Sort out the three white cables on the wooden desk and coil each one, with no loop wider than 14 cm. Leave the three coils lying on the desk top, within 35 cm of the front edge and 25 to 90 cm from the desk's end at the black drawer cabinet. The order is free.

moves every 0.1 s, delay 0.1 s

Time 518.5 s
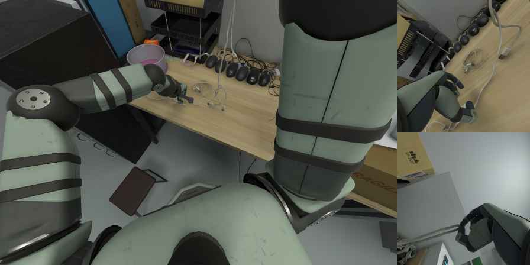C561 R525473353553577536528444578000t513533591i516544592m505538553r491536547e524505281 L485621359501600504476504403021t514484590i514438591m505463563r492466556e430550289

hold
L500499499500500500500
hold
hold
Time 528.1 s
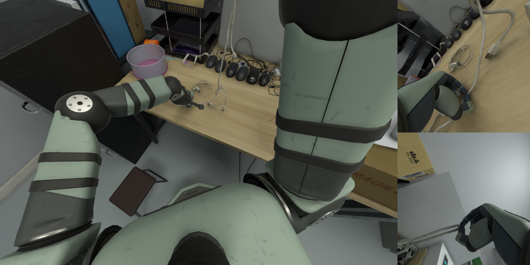C561 R525473353553577536528444578000t513533591i516544592m505538553r491536547e524505281 L489634361500600502482502402000t515470592i516457593m505464562r492466555e438557293

Lt500498498i500502498
Lt501493496i502507495m500500499r500500499
Lt502487492i503512491m500500497r500500497
Lt502484490i503515488
Re494501496 Lm500500497
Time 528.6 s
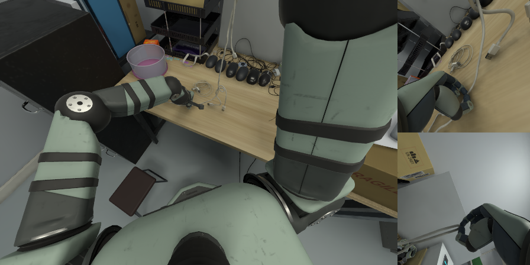C561 R525473353553577536528444578000t513533591i516544592m505538553r491536547e524505281 L489634361500600502482502402000t515469591i516457592m505463560r492466553e438558293

Re491501492 Lm500500497r500500498
R501499498 L498495498i503514489r500500498
R507500499500501499500 L496483497501499499500m500500497r500500498e492494498
R514500501500502499500 L494473496502499499500r500500498
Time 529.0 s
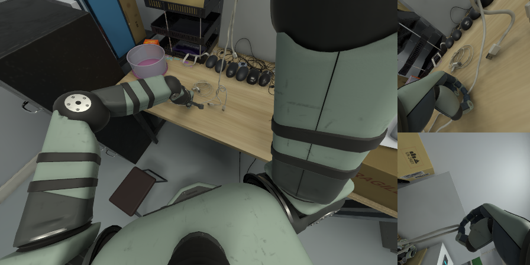C561 R527473353554577535529444578000t513533591i516544592m505538553r491536547e522505278 L488631361500600502483502402000t515469591i516458592m506463557r492466551e437556292

R516500502 L492471495503500500500m500500497r500500498
R518501502500502499500 L489474495503500500500r500500498
R518501502499502499500 L486478495502499499500m500500498r500499498
R518502503499502499500 L482480495502498499500m500499498
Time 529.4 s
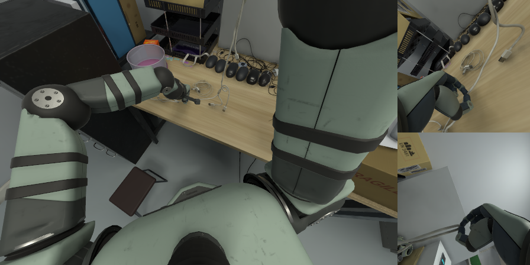C561 R534473355556576533530444577000t513533591i516544592m505538553r491536547e524504279 L483620359501600506483506402000t515469591i516458592m506463554r492466548e430549289

R519502503 L477481495503498500500
R520502502499501499500 L473482496503498500500r500499499
R522503502498501500500 L470485496503498500500
R523505503497500500500 L469488497503497500500e475498488
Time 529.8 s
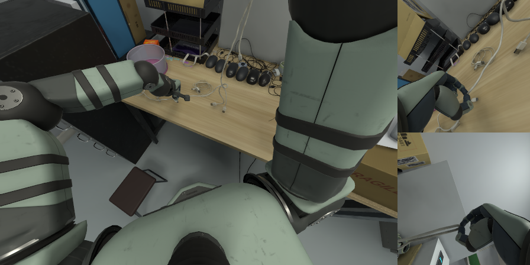C561 R543474357557576531531446578000t513533591i516544592m505538553r491536547e526504280 L473613358501599511486511402000t515469591i516458592m506462553r492465547e421545285

R526508504496500500500 L469491498503497499500r500499500
R526511503496499500500 L469494499502498499500
R527513503496499500500 L468497501503497500500
R527514503496500500500 L467499503504496500500
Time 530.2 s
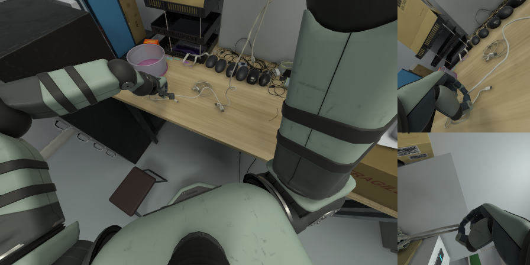C561 R554479359557578526530450581000t513533591i516544592m505538553r491536547e529503281 L459610358502599515491515402000t515469591i516458592m506462553r492464547e411544279

R527515504496500500500e496503508 L466501505504495500500
R526515503496500500500e490505507 L465502507503495500500
R524515502496499500500 L465501509503495500500
R524515502496499500500i502493496 L465501508504495500500
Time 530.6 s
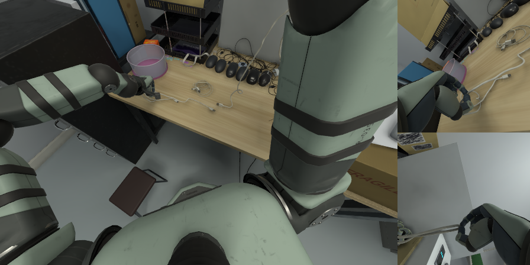C561 R565486361557579522530456585000t513533591i516544592m505538553r491536547e526506284 L444611362500598520498520402000t515469591i516458592m506462553r492464547e404546275

R523515501496499501500 L467501508504495500500
R521515501497498501500 L470502507503496500500e488511494
R521516501497497501500i498494496 L472502506503496500500
R519516501497497501500 L473503506503496500500
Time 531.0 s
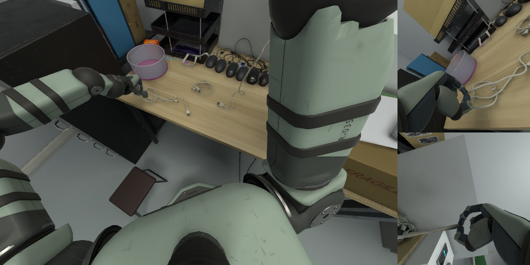C561 R573492362555581519528460587000t516532591i521543592m505538553r491536547e525507287 L432611365499597524504524403000t515469591i516458592m506462553r492464547e399549272

R520517500496497502500 L474504505502497501500
R519517500496497502500 L476504505502497501500
R519518500497498501500 L477505505502497500500
R517519500497498501500 L477507505502497500500
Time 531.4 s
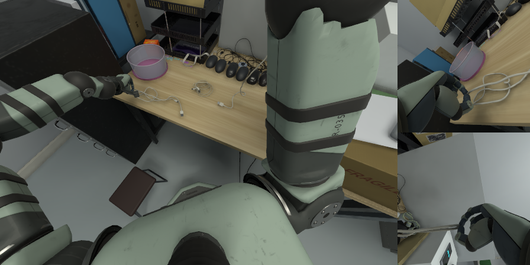C561 R582500362553583517525466591000t514533591i518544592m505538553r491536547e525509291 L420614368497596527509527404000t515469591i516458592m506462553r492464547e396552270

R516519500496497501500 L478508505502496500500
R516519499496497502500 L480508504502496501500
R516519499497497502500 L481508503502497501500
R513518498497498501500 L484507503502497500500
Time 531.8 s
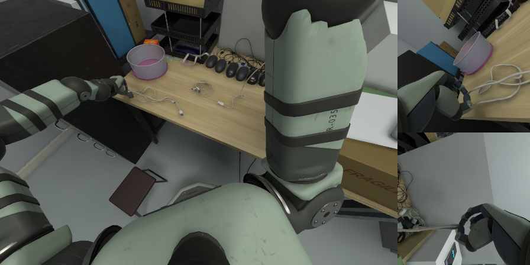C561 R589509362550585514521472594000t514533591i518544592m505538553r491536547e526510293 L411618370495595530513530406000t515469591i516458592m506462553r492464547e394555270

R507510498 L491504501
hold
L500499499
hold
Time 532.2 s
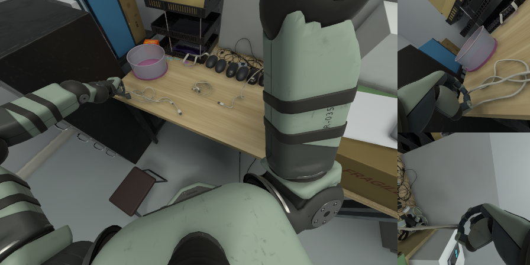C561 R591511362550586513521474594000t514533591i518544592m505538553r491536547e526511294 L409619371495595530515531406000t515469591i516458592m506462553r492464547e394556269

hold
hold
R500500500
L501499499
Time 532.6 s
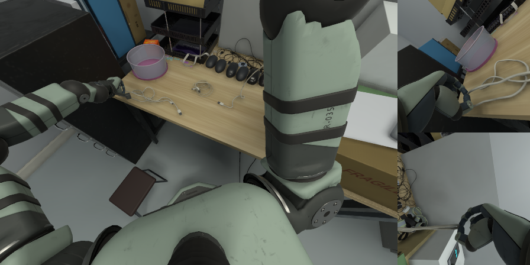C561 R591511362550586513521473594000t514533591i518544592m505538553r491536547e526511294 L409619371495595530515531406000t515469591i516458592m506462553r492464547e394556270

R500499499
hold
hold
R500500498500499500500
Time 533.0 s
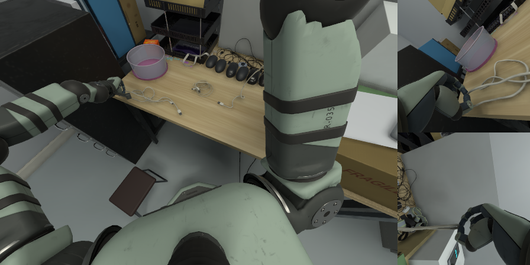C561 R590511363550586513521473594000t514533591i518544592m505538553r491536547e526511294 L409619371495595530515531406000t515469591i516458592m506462553r492464547e394556270

hold
hold
hold
hold
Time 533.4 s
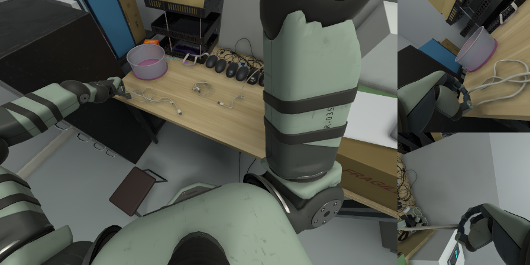C561 R590511362550586513520474594000t514533591i518544592m505538553r491536547e526511294 L409619371495595530515531406000t515469591i516458592m506462553r492464547e394556270

hold
hold
hold
hold
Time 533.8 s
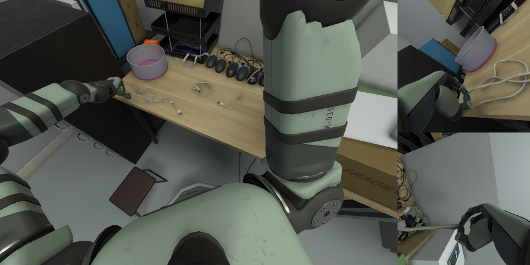C561 R590511362550586513520474594000t514533591i518544592m505538553r491536547e526511294 L409619371495595530515531406000t515469591i516458592m506462553r492464547e394556270

hold
hold
hold
hold
hold
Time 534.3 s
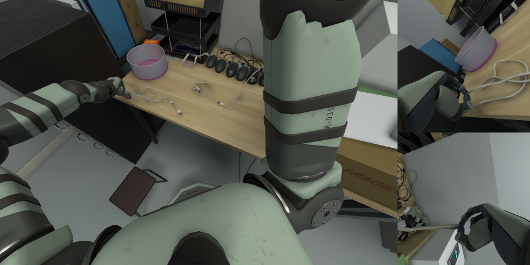C561 R590511362550586513520474594000t514533591i518544592m505538553r491536547e526511294 L409619371495595530515531406000t515469591i516458592m506462553r492464547e394556270

hold
hold
L503507502496500499500
L506515505492500499500
L507519507490500499500
